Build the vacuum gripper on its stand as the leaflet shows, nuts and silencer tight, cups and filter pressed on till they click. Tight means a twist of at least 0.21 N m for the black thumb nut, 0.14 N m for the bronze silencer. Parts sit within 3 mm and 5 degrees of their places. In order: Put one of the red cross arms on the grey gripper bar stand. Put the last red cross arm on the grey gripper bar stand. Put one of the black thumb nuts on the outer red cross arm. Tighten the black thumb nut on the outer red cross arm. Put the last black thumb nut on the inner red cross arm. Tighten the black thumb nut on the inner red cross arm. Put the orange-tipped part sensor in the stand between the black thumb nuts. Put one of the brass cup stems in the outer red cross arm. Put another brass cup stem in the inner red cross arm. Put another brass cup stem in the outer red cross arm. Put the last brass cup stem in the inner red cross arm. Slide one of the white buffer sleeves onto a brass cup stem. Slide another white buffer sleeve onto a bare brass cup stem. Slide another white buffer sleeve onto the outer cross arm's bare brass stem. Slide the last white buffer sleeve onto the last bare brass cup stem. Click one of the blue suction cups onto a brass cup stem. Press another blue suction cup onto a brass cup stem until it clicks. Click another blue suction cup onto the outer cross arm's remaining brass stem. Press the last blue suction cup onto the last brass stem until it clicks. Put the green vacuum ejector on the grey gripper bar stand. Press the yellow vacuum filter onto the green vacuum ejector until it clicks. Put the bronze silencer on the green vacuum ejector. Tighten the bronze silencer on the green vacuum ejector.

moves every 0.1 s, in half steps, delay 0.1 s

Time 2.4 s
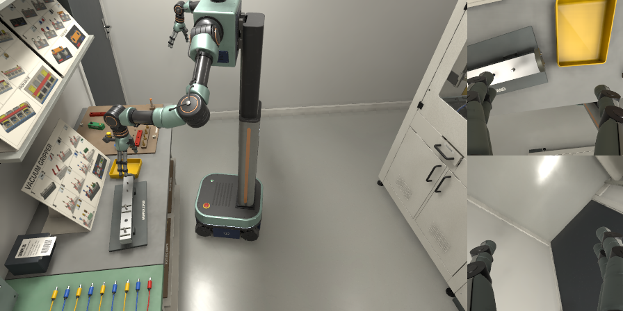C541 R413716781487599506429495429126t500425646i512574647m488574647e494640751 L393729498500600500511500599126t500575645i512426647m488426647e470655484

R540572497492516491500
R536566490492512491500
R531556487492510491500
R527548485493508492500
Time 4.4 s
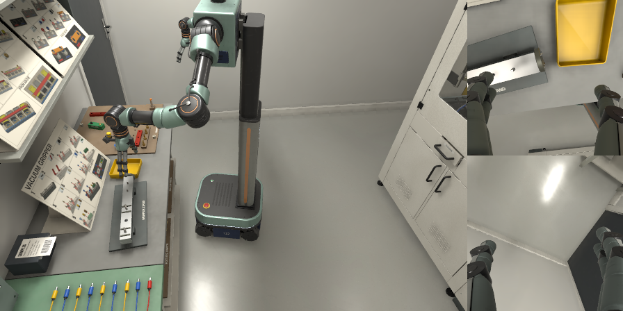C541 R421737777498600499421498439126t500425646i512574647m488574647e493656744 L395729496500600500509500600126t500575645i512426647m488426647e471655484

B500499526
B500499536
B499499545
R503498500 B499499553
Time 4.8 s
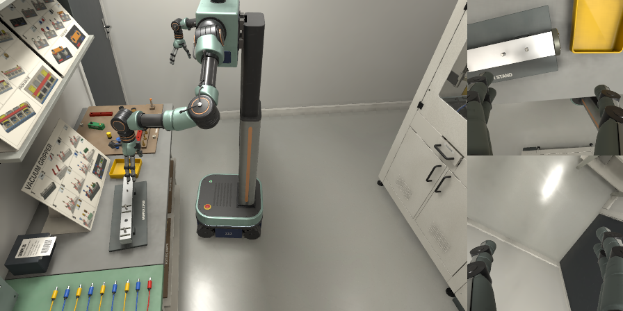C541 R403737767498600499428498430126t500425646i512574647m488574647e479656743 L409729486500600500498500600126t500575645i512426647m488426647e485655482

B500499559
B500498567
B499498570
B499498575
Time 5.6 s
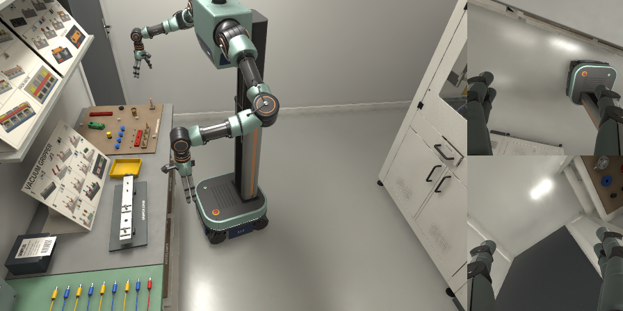C541 R347737712499600498465498406126t500425646i512574647m488574647e427656724 L473729460500600500455500589126t500575645i512426647m488426647e541655488

B500499582
B500498578
B499498575
B499498568
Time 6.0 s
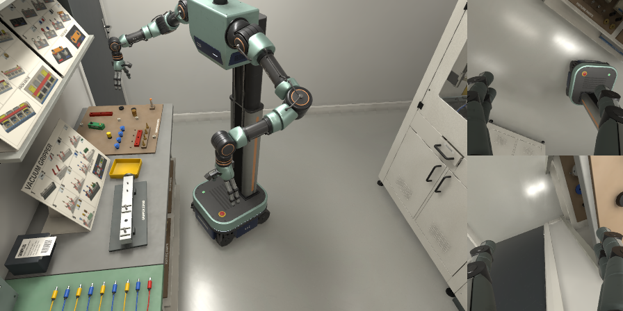C541 R330737679500600498485498401126t500425646i512574647m488574647e403656704 L505729458500600500438500578126t500575645i512426647m488426647e569655502

B500499562
B500499555
B500499548
B499499540
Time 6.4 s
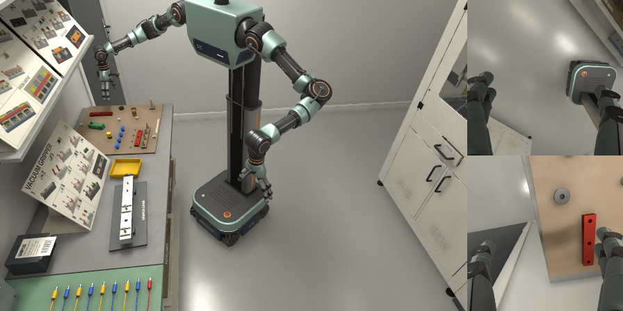C541 R321737647500600498503498400126t500425646i512574647m488574647e389656687 L533729462500600500424500566126t500575645i512426647m488426647e587655516

B500500531
B500500521
B500500511
hold
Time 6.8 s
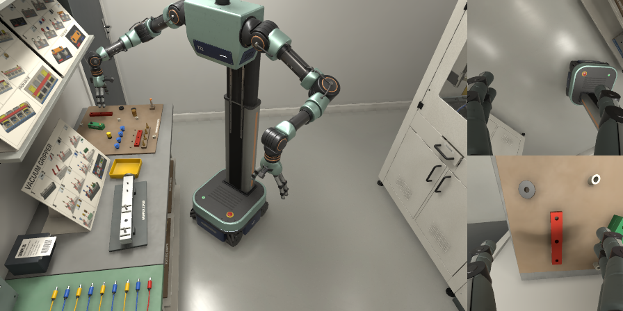C541 R320737637500600498509498400126t500425646i512574647m488574647e385656680 L542729464500600500421500561126t500575645i512426647m488426647e594655522

hold
hold
R496502498t500508500i500492500m500492500
R490504495t500512500i500488500m500488500
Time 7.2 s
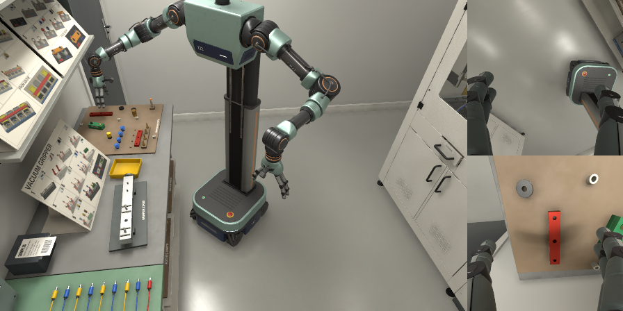C541 R319737638500600498509498400126t500426646i512572647m488572647e385657679 L542729464500600500421500561126t500575645i512426647m488426647e594655522

R489504494t500511500i500489500m500489500
R490504495t500509499i500490499m500490499
R492506497t500507500i500489500m500489500
R489508496t500506500i500489500m500489500
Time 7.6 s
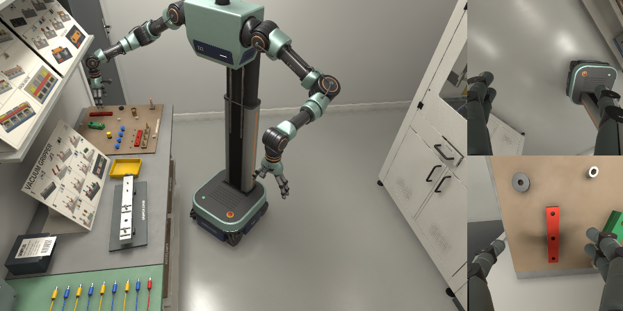C541 R317739636500600498509498400097t500441646i512556647m488556647e384661675 L541729464500600500421500561126t500575645i512426647m488426647e594655522

R475516490t500506500i500488500m500488500
R464528483t500507500i500489500m500489500
R472544482t500507500i500489500m500489500
R487552490t500508500i500488500m500488500
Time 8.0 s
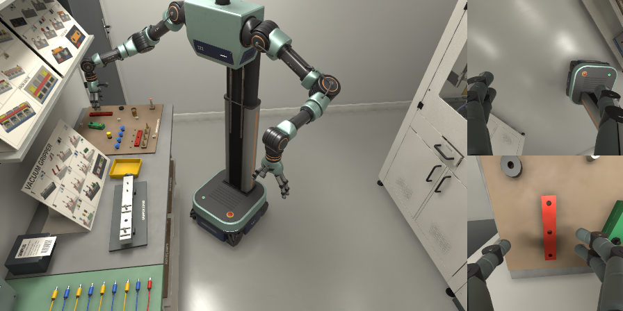C541 R311747633501600498509498400077t500448646i512543647m488543647e383667662 L541729464500600500421500561126t500575645i512426647m488426647e594655522

R496534498t500508500i500488500m500488500
R498510501t500509500i500488500m500488500
R503498503t500509500i500490500m500490500
Rt500509500i500495500m500495500
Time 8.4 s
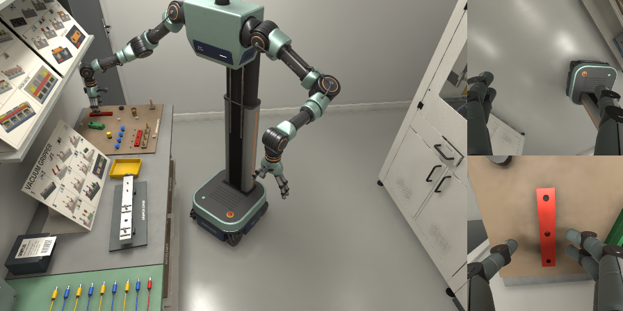C541 R310750633500600498509498400057t500457646i512531647m488531647e383669658 L541729464500600500421500561126t500575645i512426647m488426647e594655522

R501498502t500511500i500496500m500496500
Rt500512500
Rt500503499i500495499m500495499
R503504497t500502500i500499500m500499500
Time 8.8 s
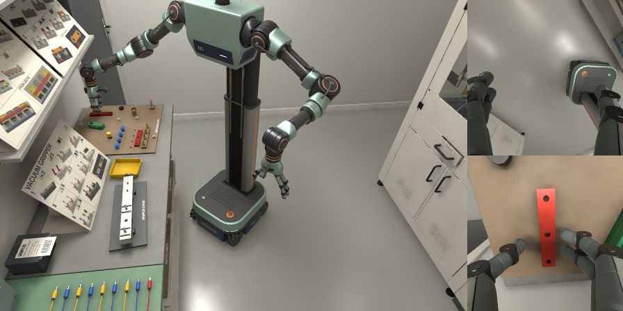C541 R310750633500600498509498400041t500468646i512526647m488526647e383669658 L541729464500600500421500561126t500575645i512426647m488426647e594655522

R508520488497500500500t500506499i500496499m500496499
R511530485t500514497i500492498m500492498
R508524491t500505500i500495500m500495500
R502510499t500504501i500496501m500496501
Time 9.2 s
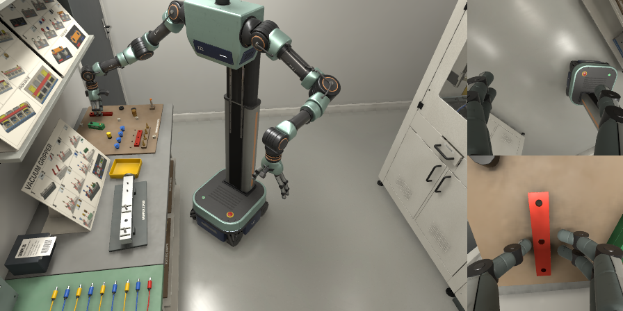C541 R312755630500600497509497400027t500477644i512521645m488521645e383670655 L541729464500600500421500561126t500575645i512426647m488426647e594655522

Rt500497501i500498501m500498501
Ri500496500m500496500
Rt500498500i500495500m500495500
Ri500495500m500495500
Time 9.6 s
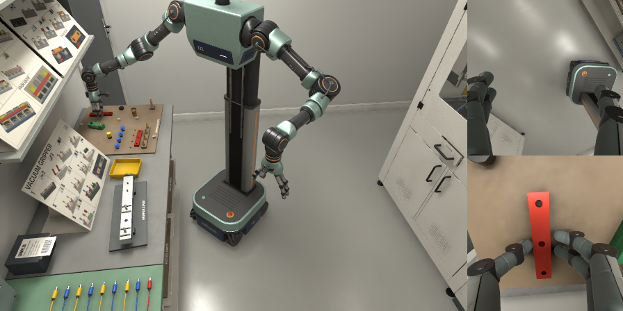C541 R311755630500600497509497400026t500474645i512517646m488517646e383671654 L541729464500600500421500561126t500575645i512426647m488426647e594655522

Ri500495500m500495500
Ri500495500m500495500
Ri500495500m500495500
Ri500495500m500495500
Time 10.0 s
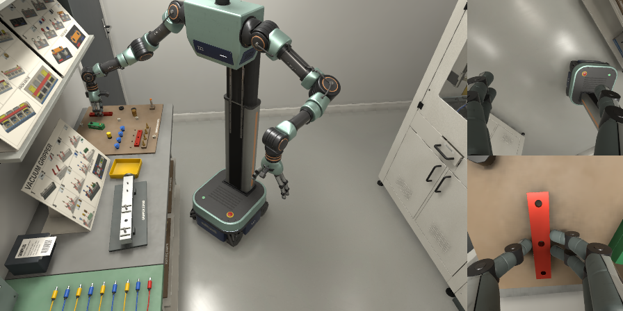C541 R311755630500600497509497400022t500474645i512513647m488513647e383671654 L541729464500600500421500561126t500575645i512426647m488426647e594655522

Ri500498500m500495500
R501500502t500507498i500496498m500496498
Rt500517494i500490495m500490495
Rt500526490i500483492m500484492
Rm500484492
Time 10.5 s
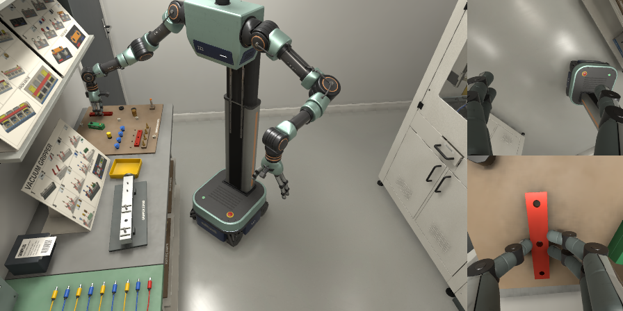C541 R311755630500600497509497400007t500482643i512506644m488506644e383670654 L542729464500600500421500561126t500575645i512426647m488426647e594655522

R502500499t500520493i500487494m500486494
Ri500489495
R503502500m500489495
R503484500500504500500t500515494i500488495m500488495
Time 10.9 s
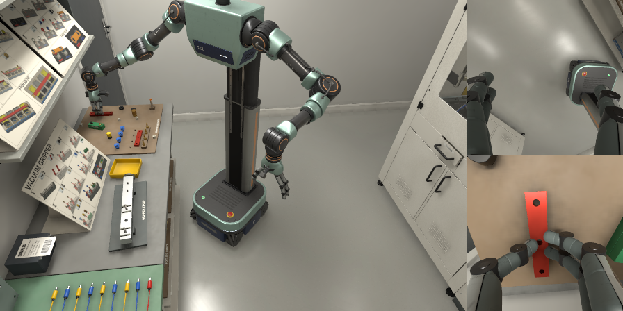C541 R311754630500600497509497400007t500482643i512506645m488506645e383670654 L542729464500600500421500561126t500575645i512426647m488426647e594655522

R503460500500510500500t500516493i500487494m500488494
R501426502500516500500
R507406502500522500500
R531410497500526500500
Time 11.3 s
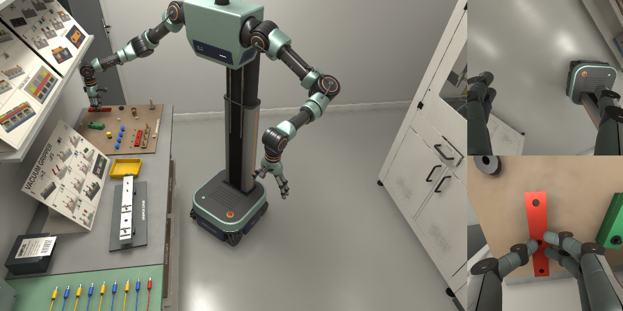C541 R312741630499600498497498400006t500482643i512506645m488506645e383666664 L541729464500600500421500561126t500575645i512426647m488426647e594655522

R565436486500526500500
R591464480499526498500
R598486476499526498500
R590496478499522498500
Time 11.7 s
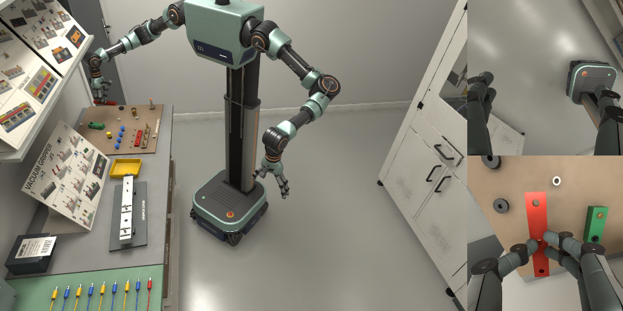C541 R331733625498600498476498403007t500482643i512506645m488506645e386656681 L542729464500600500421500561126t500575645i512426647m488426647e594655522

R571498484499516498500
R542498490499510498500
R516498497
hold
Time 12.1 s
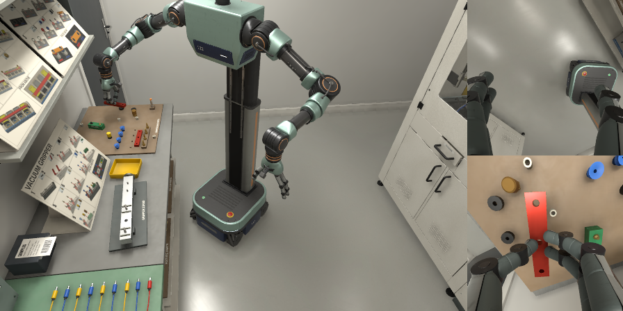C541 R338733624499600498470497405007t500482643i512506645m488506645e386652685 L542729464500600500421500561126t500575645i512426647m488426647e594655522

hold
B500500501
B502503503
B506509507
